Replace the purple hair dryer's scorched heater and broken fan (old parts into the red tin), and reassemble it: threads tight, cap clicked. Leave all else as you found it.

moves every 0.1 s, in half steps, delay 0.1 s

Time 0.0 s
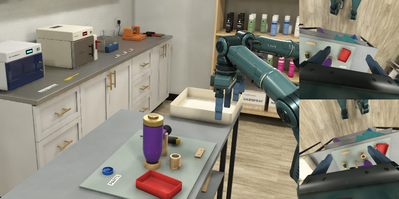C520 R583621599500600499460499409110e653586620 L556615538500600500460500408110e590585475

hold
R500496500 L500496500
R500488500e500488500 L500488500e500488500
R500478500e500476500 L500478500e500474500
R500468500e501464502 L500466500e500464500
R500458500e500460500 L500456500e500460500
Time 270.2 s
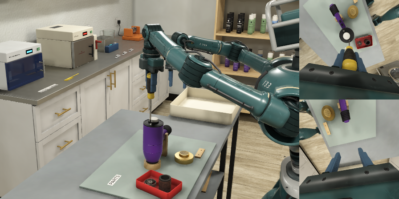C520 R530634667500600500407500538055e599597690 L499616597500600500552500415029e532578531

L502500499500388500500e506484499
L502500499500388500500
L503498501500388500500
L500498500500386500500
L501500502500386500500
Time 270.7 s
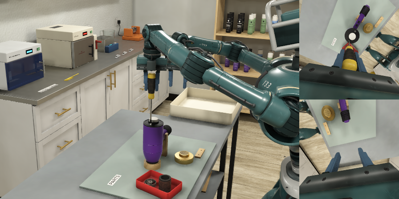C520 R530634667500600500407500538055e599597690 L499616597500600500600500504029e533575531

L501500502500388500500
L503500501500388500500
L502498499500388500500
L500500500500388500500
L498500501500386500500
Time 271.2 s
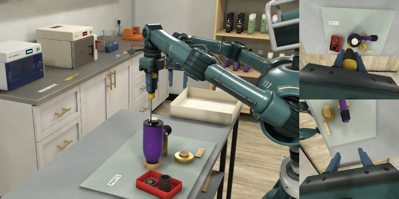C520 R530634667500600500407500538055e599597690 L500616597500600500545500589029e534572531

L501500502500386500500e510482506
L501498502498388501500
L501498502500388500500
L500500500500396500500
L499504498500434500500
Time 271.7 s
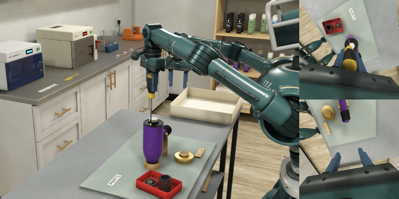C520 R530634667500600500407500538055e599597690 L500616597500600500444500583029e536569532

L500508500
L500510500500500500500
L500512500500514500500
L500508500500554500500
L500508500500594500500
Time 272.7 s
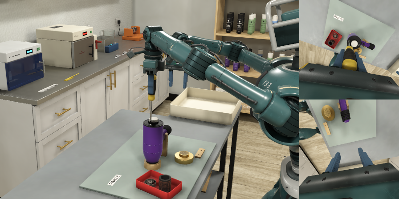C520 R530634667500600500407500538055e599597690 L500618597499600500533501594029e534572531

L497508499499614498500
L498508501500616500500
L497508499500616500500
L498508501499614498500
L498508501500614500500
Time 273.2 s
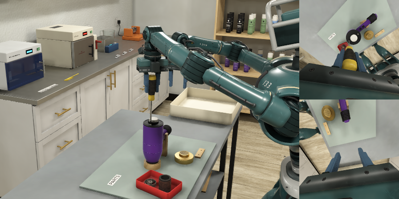C520 R530634667500600500407500538055e599597690 L499618596499600500599501517029e533575530

L498508501500616500500
L496508502499616498500
L496508502499616498500
L499508503500616500500
L498508501500614500500
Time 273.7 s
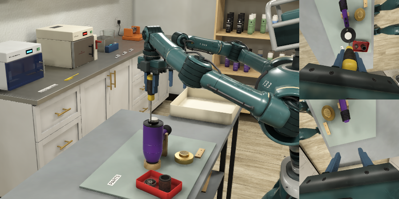C520 R530634667500600500407500538055e599597690 L499618597500600500562500421029e531578531

L498508501499614498500e498506501
L499508503499616498500
L499508503500616500500
L499508503499616498500
L499508503499608498500
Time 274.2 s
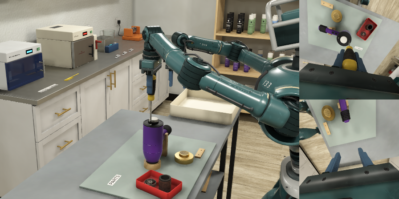C520 R530634667500600500407500538055e599597690 L499618597500600500461500408029e531580531

L501508502500568500500
hold
hold
hold
L498498501499496498500
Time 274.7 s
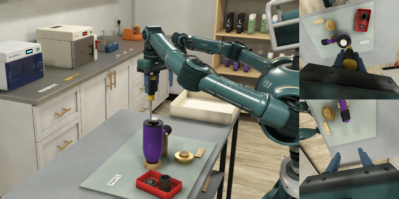C520 R530634667500600500407500538055e599597690 L499618597500600500428500431029e530581531

L498490501499482498500
L500488500500446500500
L502492499501408502500
L499498498501392502500
L499500498502388499500
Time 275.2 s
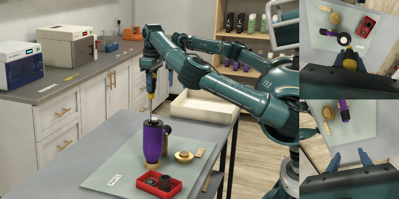C520 R530634667500600500407500538055e599597690 L499616597500600500470500405029e531580532

L499500498502386499500e504488495
L499498498500388500500
L502498499500388500500
L503500501500388500500
L502500499500388500500
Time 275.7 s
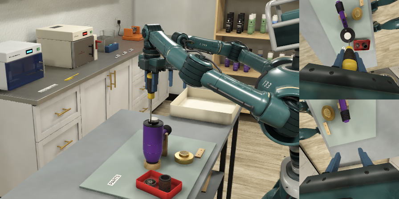C520 R530634667500600500407500538055e599597690 L499616597500600500569500428029e532577531

L502500499501388502500
L500500500501386502500
L500500500500386500500
L503498501500388500500
L503498501500388500500e509484500
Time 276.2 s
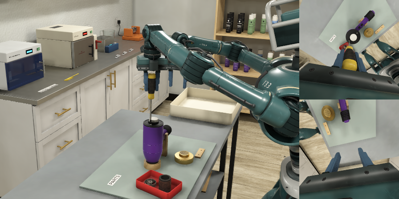C520 R530634667500600500407500538055e599597690 L499616597500600500597500526029e533575531

L503500501500388500500
L500500500500386500500
L499500503500386500500
L501500502500388500500
L501498502501388502500
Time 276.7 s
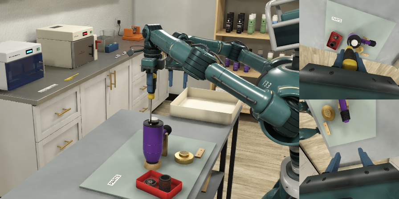C520 R530634667500600500407500538055e599597690 L499616597500600499524500597029e535572531

L500498500501388502500
L500500500500388500500e512484505
L500500500500394500500
L499502503500434500500
L500508500
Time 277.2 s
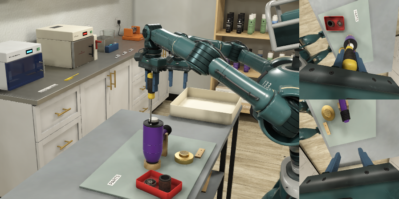C520 R530634667500600500407500538055e599597690 L499616597500600500432500573029e537568532

L499512498500500500500
L499512498500514500500
L500506500500552500500
L500506500500592500500
L500506500499612498500
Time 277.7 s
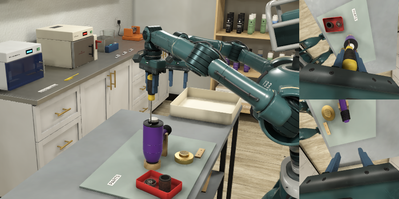C520 R530634667500600500407500538055e599597690 L500618597500600500450500587029e536569532

L499506498499616498500
L499506498500614500500
L499506498500614500500
L499506498500616500500
L497506499500616500500e494510497
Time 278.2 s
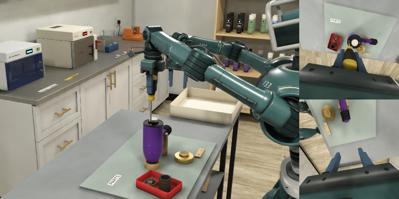C520 R530634667500600500407500538055e599597690 L500618597500600500552501586029e534573531

L497506499500614500500
L498506501500614500500
L498506501500616500500
L498506501500616500500
L498506501500616500500
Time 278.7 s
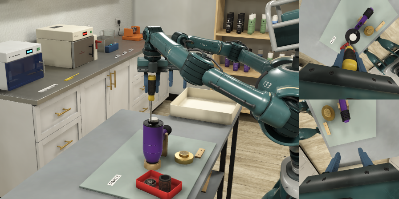C520 R530634667500600500407500538055e599597690 L499618596499600500600501495029e532576530

L496506502499616498500
L496506502499614498500
L499506503500614500500e497506499
L499506503500616500500
L499506503500616500500
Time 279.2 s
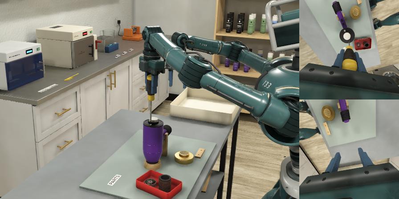C520 R530634667500600500407500538055e599597690 L499618597499600500544500410029e531578530

L499506503499614498500
L499506503499614498500
L499506503500616500500
L501506502502608499500
L500506500502568499500
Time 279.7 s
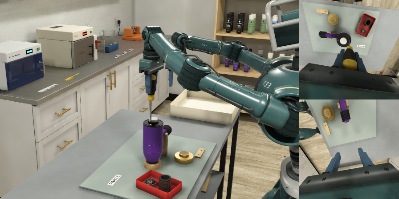C520 R530634667500600500407500538055e599597690 L499618597500600500443500418029e531581531

L498506501500526500500
hold
hold
L500498500500494500500
L500490500500482500500
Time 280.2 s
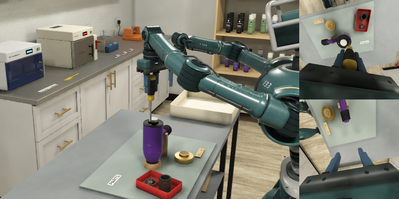C520 R530634667500600500407500538055e599597690 L499618597500600500428500431029e530582531

L500488500500446500500
L500492500500408500500
L499498498500392500500e504488498
L499500498500388500500
L499500498501388502500
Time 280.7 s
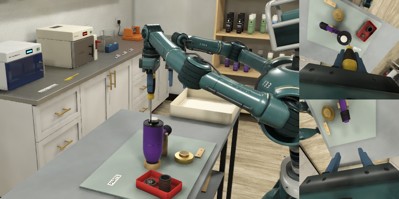C520 R530634667500600500407500538055e599597690 L499616597500600500491500400029e531579532

L502500499503388501500
L502498499502386499500
L502500499500386500500
L502500499500388500500
L502500499500388500500e506484499
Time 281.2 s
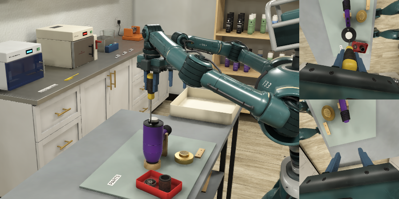C520 R530634667500600500407500538055e599597690 L499617597500600500583500444029e532577531

L500498500500388500500
L501498502500388500500
L503500501500386500500
L503500501500386500500
L500500500501388502500
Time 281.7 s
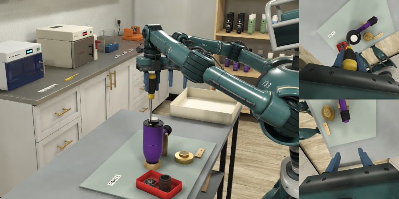C520 R530634667500600500407500538055e599597690 L499616597500600500589500546029e533574531

L500498500501388502500
L500498500500388500500
L501500502500388500500
L501500502500386500500e510484506
L501500502500386500500
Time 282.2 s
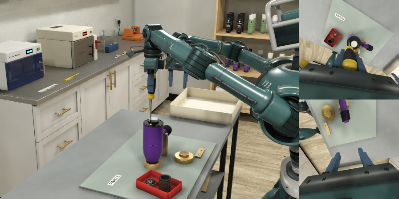C520 R530634667500600500407500538055e599597690 L499617597500600500504500600029e534572531

L499498503500388500500
L500500500500396500500
L500504500500434500500
L500508500
L500512500500500500500
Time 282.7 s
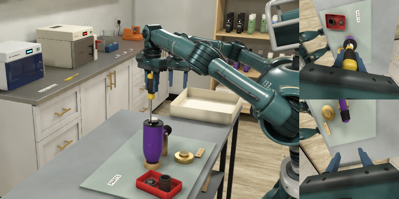C520 R530634667500600500407500538055e599597690 L499617597500600499430500571029e537569532

L500512500500506500500
L500506500500506500500
L500506500
hold
hold
L500506500500544500500
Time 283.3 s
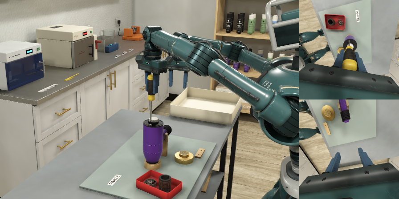C520 R530634667500600500407500538055e599597690 L500618597500600500431500572029e536569532

L500506500499590498500
L499506498499606498500
L499506498500608500500
L499506498500608500500
L499506498500608500500e494510497
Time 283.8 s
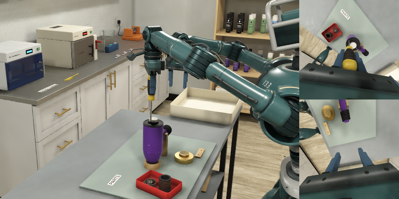C520 R530634667500600500407500538055e599597690 L500618597500600500496500600029e534572531

L497506499499608498500
L498506501500608500500
L498506501500608500500
L497506499500608500500
L497506499500608500500
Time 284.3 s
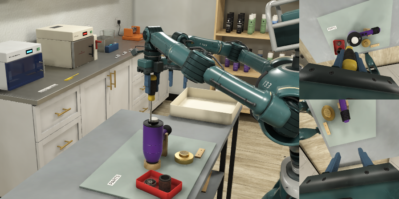C520 R530634667500600500407500538055e599597690 L500618597499600499582501557029e533575530

L498506501500608500500
L498506501500608500500
L498506501499608498500e497506499
L496506502499608498500
L498506501500608500500
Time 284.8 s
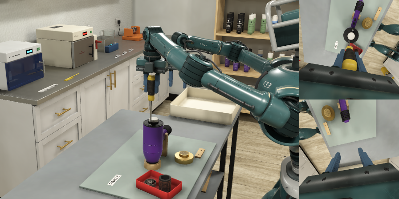C520 R530634667500600500407500538055e599597690 L499618596499600500592500461029e532577530

L498506501500608500500
L498506501500608500500
L499506503499608498500
L499506503499608498500
L499506503499608498500
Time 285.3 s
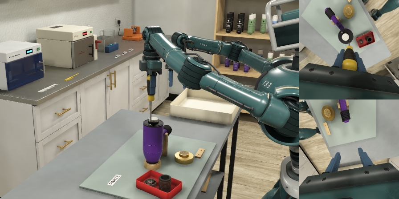C520 R530634667500600500407500538055e599597690 L499618597500600500517500401029e531580530

L499506503500606500500
L501506502500594500500
L501506502500578500500
L498506501499546498500
L498506501
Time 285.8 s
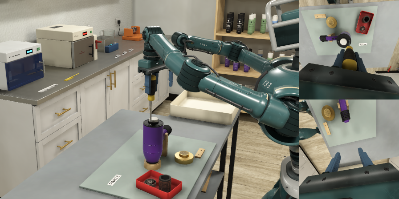C520 R530634667500600500407500538055e599597690 L499618597499600500434500425029e530582531

L500506500500504500500
hold
hold
L498498501499496498500
L498490501499486498500
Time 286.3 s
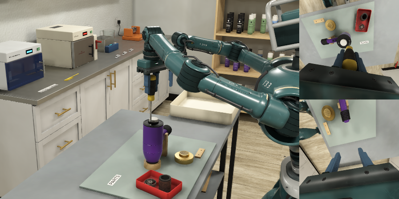C520 R530634667500600500407500538055e599597690 L499618597500600500429500430029e530582531

L500488500500452500500
L502492499501416502500e504486495
L499498498501400502500e503486494
L499500498500398500500
L500500500502398499500
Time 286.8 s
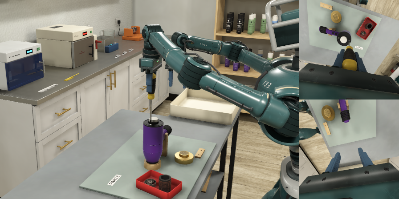C520 R530634667500600500407500538055e599597690 L499617597500600500476500403029e531579531

L502498499502398499500
L501498497500398500500
L502500499500396500500
L502500499500396500500
L500500500500398500500
